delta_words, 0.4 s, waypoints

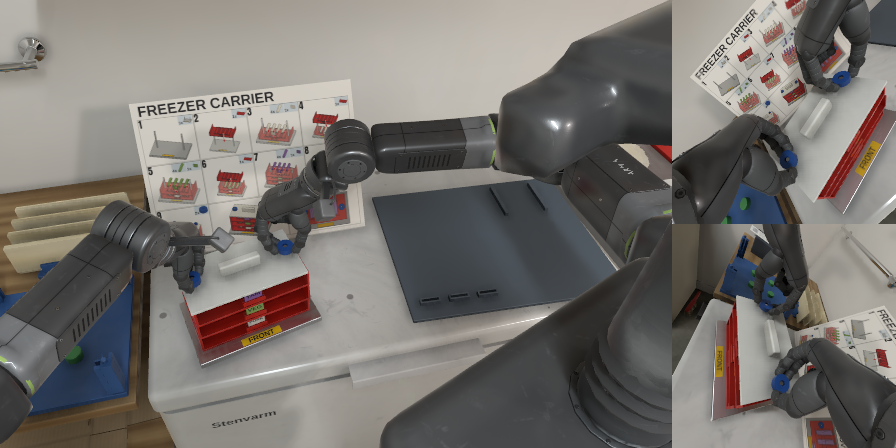R -86 645 620, 0 100 0, -99 0 16, 19, tips 15 29 124, 24 62 125, 6 63 125, -10 40 62, -21 39 56. L -230 644 549, 0 100 0, 1 0 -100, 20, tips 15 -27 124, 24 -62 125, 6 -62 125, -10 -40 62, -21 -39 56. Base. Camera 782, 0 69 72, 100 0 0

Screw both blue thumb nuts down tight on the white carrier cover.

R up 1 away 1 cw 39 close 15t501517495i498492497m500491496r500500496l500501497 L right 1 cw 39 close 15t500485496i499511497m500509497r500500496l500499497 B500500500
